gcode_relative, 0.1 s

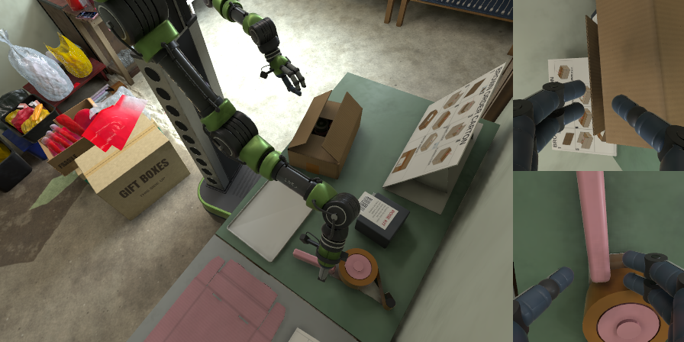R 632 -425 65, -1 0 -100, -1 100 0, 45, tips 0 -32 145, 12 30 146, -12 30 146. L 339 75 204, 83 -47 -30, -26 15 -95, 24, tips 0 21 145, 12 -20 147, -12 -20 147. Base. Camera 698 -684 1007, -36 41 -84, 88 44 -16

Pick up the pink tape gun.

T1 G91 G1 X0.2 Y-0.1 Z-9.3 A0.0 B0.0 C0.0 S45.0
T2 G91 G1 X0.0 Y0.0 Z0.0 A0.0 B0.0 C0.0 S24.2
